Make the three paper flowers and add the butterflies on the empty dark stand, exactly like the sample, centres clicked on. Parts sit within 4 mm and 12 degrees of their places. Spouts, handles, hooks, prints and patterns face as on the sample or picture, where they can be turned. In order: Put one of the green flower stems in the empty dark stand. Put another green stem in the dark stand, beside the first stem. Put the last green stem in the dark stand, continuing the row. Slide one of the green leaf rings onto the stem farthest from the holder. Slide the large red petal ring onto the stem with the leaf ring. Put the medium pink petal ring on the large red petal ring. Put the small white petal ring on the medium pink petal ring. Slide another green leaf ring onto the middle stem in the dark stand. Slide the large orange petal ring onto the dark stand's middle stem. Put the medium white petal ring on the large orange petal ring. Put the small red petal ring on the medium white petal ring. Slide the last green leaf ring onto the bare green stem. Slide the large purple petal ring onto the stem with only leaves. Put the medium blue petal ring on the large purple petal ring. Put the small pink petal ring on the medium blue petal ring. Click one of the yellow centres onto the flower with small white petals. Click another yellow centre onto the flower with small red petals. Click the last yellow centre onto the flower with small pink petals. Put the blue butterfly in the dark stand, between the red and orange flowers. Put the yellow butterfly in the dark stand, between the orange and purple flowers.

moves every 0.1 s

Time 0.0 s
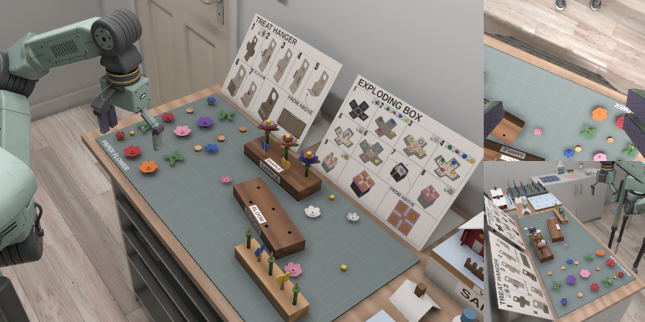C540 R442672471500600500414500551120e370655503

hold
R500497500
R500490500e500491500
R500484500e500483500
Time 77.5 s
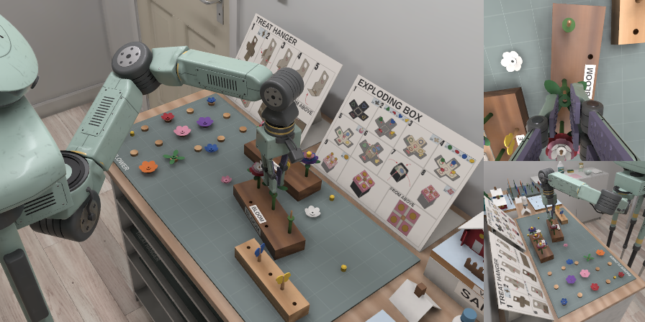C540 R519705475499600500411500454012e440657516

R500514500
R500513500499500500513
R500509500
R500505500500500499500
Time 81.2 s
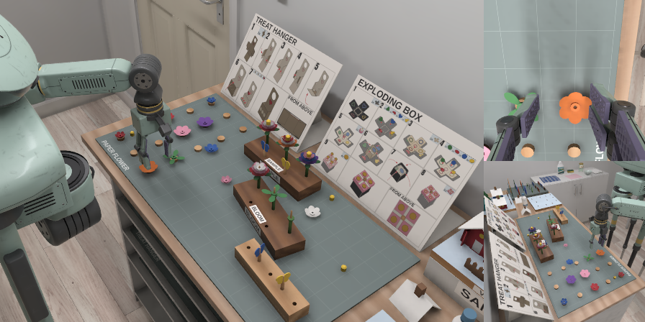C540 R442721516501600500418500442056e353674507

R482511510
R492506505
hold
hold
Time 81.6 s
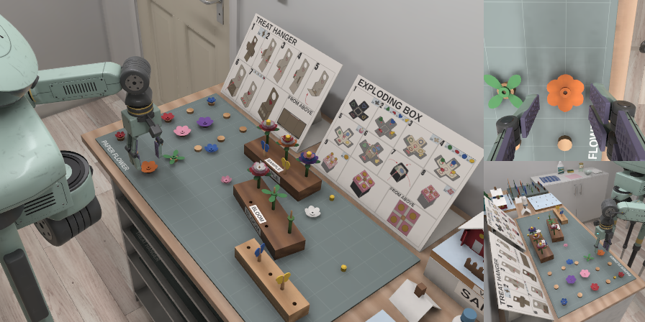C540 R437724518500600500419500441055e349677505

hold
R500506499
R500512498
R500513499
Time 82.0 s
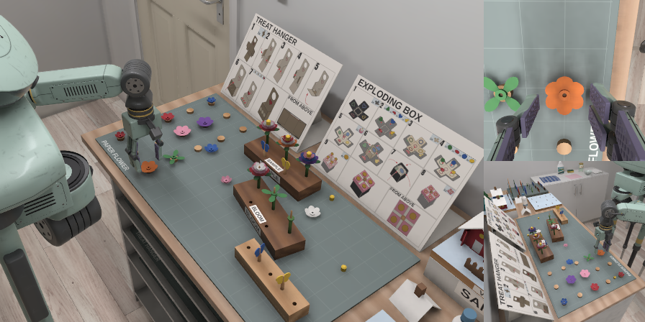C540 R437727518500600500419499441055e349678505

R501509500500500500487
R500505500
R500503500
hold
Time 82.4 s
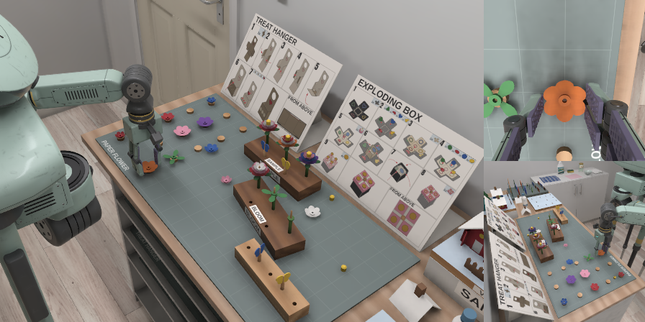C540 R437729518500600500419499441044e349679505

hold
hold
R501500500
R503492498
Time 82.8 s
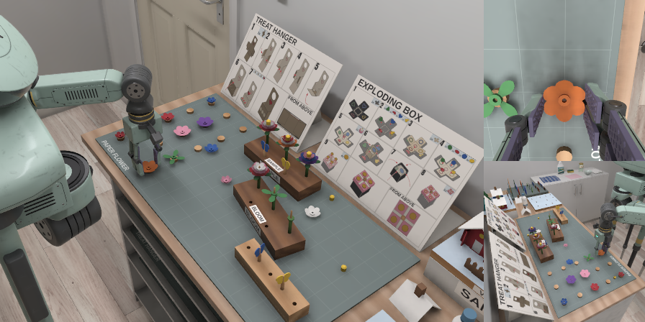C540 R437729518500600500419499441044e349679505

R509483495500501499500
R522476488500502500500
R534474482500503500500
R542476477500503500497
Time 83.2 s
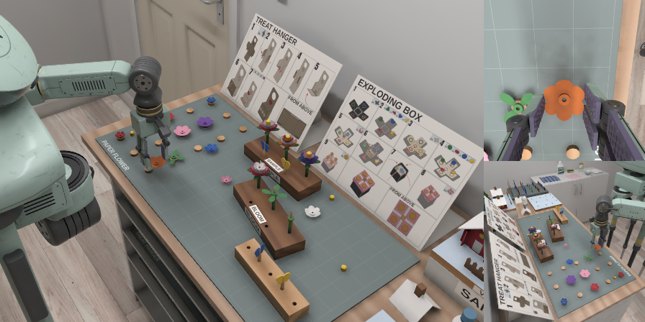C540 R446721514500600500417500444043e357672510

R545478475500503500490
R547481474500503500490
R548483474500504499505
R547484474500504499500
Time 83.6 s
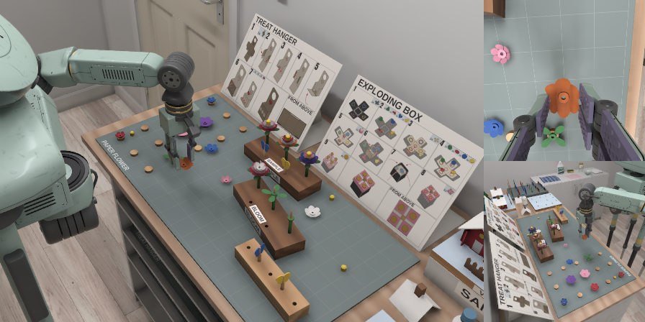C540 R465712503499600500415500448033e377662518

R547484475500503499500e556493514
R548485474500503500500e559495512
R548486474499503500497e557491505
R548486474500503499500e558495502
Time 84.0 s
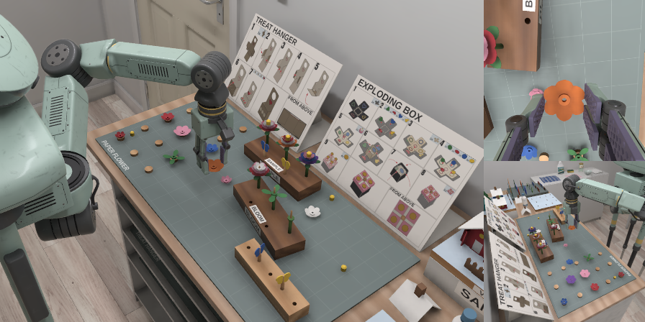C540 R485706492499600500413499451043e401658522

R548486474500503499500e560502501
R548489474500503499500e558500496
R548490474500503499500
R544493475500503499500
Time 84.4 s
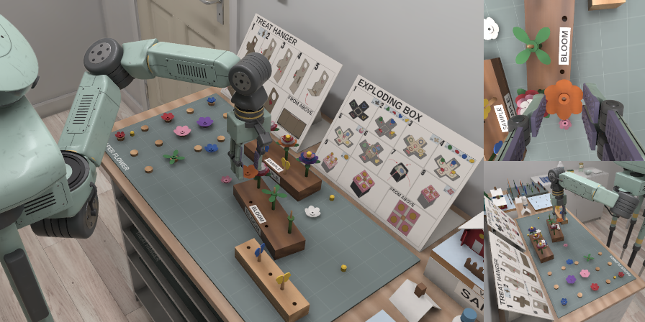C540 R505700482499600500411500455040e426657520

R541497478500503499500
R529503485
R518506491500502499500
R507505497
